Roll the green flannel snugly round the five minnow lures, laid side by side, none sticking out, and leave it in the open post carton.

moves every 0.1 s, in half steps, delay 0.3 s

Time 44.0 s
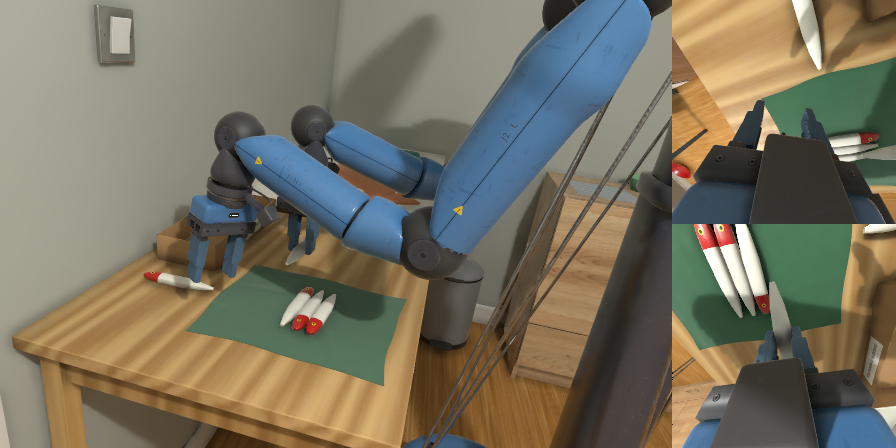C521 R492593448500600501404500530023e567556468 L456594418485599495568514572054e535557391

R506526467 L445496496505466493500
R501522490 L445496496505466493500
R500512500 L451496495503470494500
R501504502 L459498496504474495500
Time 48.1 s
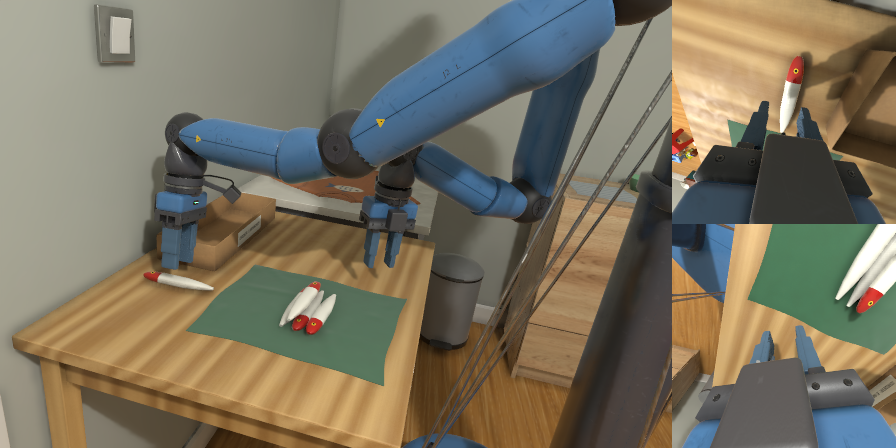C521 R532598455496600499406496465033e606565479 L437602440497598482521518596042e508532411

L498510501
R503500501
L500500500
L500500500500500500473
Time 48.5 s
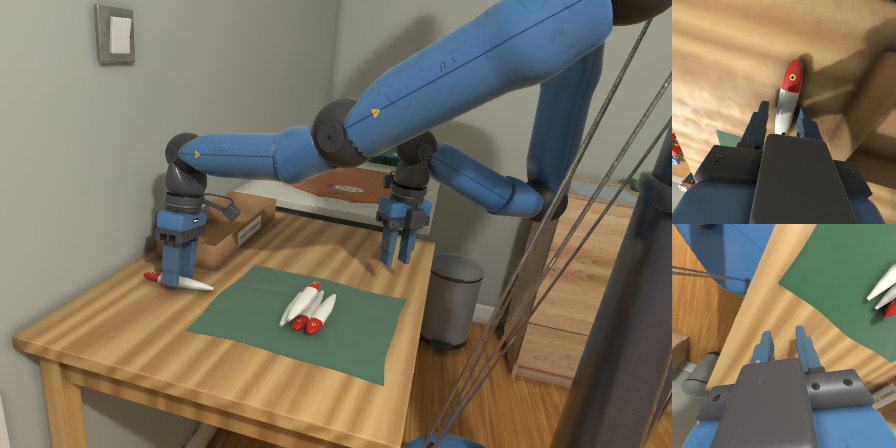C521 R539599461498600499412497452033e615564481 L437610440496598483521518596042e505528413

hold
hold
hold
hold
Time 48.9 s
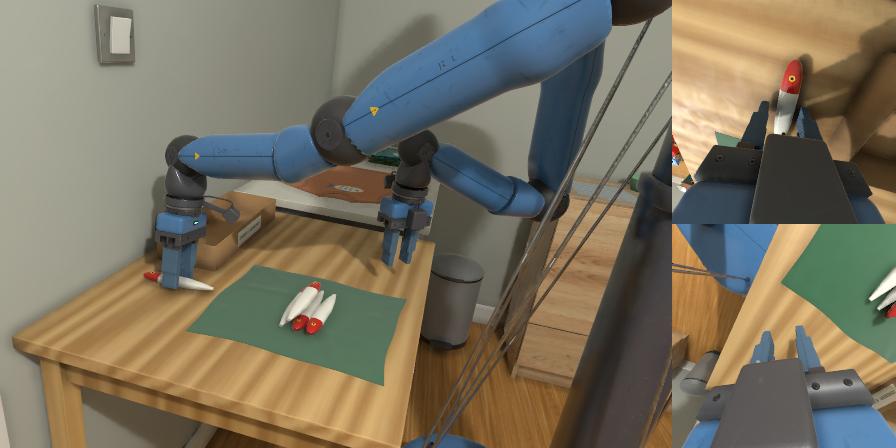C521 R540599461498600499412498452033e615564481 L437611440496598483521518596042e505528413

hold
hold
hold
hold
hold
